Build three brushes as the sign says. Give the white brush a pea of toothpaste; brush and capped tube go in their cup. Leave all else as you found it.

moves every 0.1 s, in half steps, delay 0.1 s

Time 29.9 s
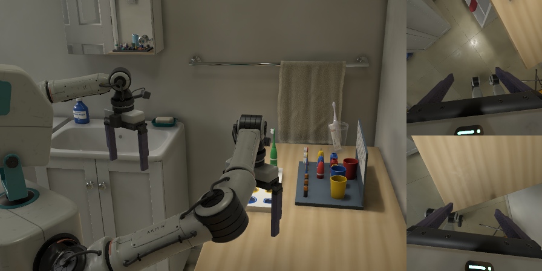C520 R522664524500600500577500436128e501614454 L435649596500600500577500437128e362594584

hold
R500494500 L500496500
R500482500e500482500 L500482500e500482500
R500466500e500464500 L500466500e500464500
R500454500e500456500 L500454500e500456500
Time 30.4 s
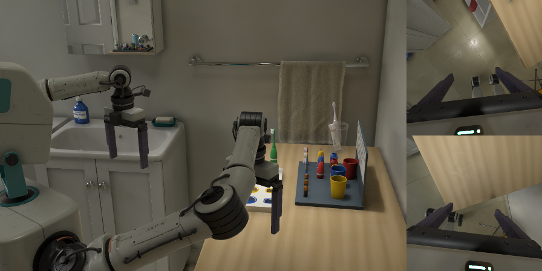C520 R522661524500600500577500436128e500613454 L435646596500600500577500437128e362592584

R500448500e498456501 L500448500e502456499
R500452500e498456501 L500452500e502456499
R500456500e498458501 L500456500e500458500
R500460500e500460500 L500460500e500460500
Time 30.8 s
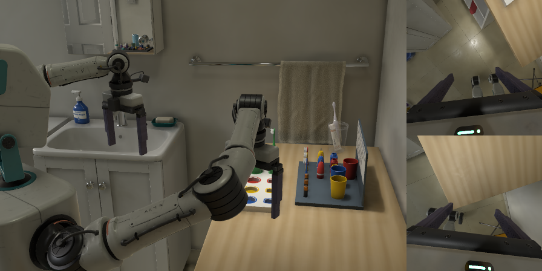C520 R522650523500600500577500436128e500603454 L435635596500600500577500437128e362582584

R500464500e500460500 L500462500e500460500
R500472500e502464499 L500472500e497462503
R500484500e503478497 L500486500e498474504
Re502492499
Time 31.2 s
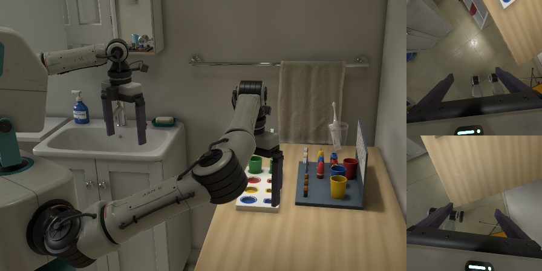C520 R522642523500600500577500436128e500594454 L435627596500600500577500437128e362574584

hold
R500500500
hold
hold
B504500505
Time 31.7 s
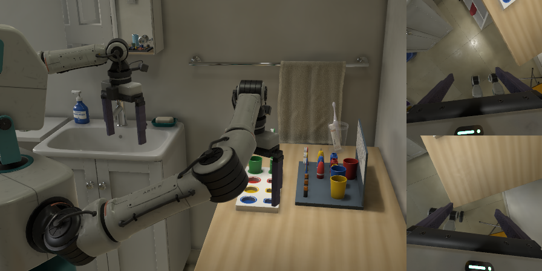C520 R522643524500600500577500436128e501593454 L435628596500600500577500437128e361572584

B513500515
B525501528
R501502507 B536501540
L500502506 B544502550
